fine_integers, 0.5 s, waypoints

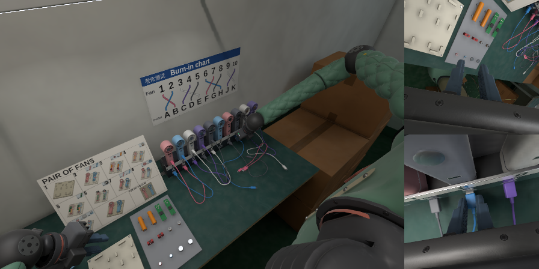R 734 -274 36, 46 -1 -89, -1 -100 0, 15. L 485 513 255, 14 -48 -87, 24 -83 50, 24. Base. Camera 122 372 842, 64 -40 -66, -57 -82 -5
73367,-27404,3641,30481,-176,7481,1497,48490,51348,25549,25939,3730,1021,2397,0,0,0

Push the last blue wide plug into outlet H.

73914,-27384,3644,30466,-156,7631,0,48649,51347,25468,25991,3733,1049,2397,14,8,13
